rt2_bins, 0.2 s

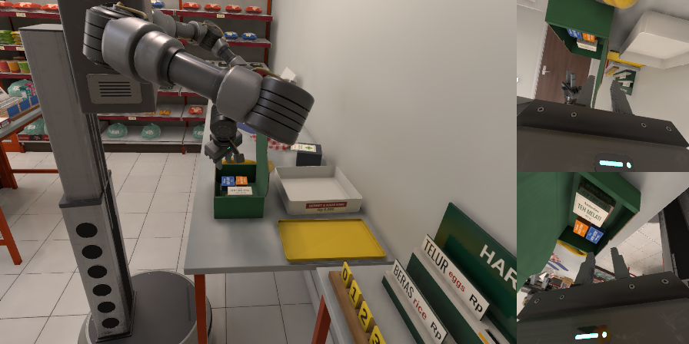R 320 -114 195, 7 51 -85, -81 -47 -35, 30. L 499 168 215, -13 -86 -49, 99 -15 0, 30. Base. Camera 181 -997 635, 25 85 -47, 97 -25 5

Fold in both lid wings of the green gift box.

0 136 89 139 148 140 108 186 128 128 128 128 128 128 186 128 128 128
